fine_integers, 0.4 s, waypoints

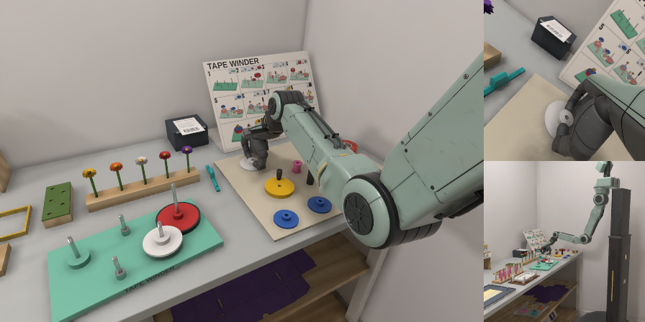R 686 84 10, 0 0 -100, 98 21 0, 13, tips 22 34 128, 23 79 129, 8 53 77, -14 50 69. Base. Camera -12 271 483, 82 -18 -54, -21 -98 0
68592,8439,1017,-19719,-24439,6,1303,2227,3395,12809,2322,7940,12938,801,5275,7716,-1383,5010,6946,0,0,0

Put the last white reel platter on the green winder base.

68459,8781,4846,-19665,-24483,6,0,2242,3799,12704,2350,7433,12854,800,5371,7537,-1383,5158,6747,-10,0,-1
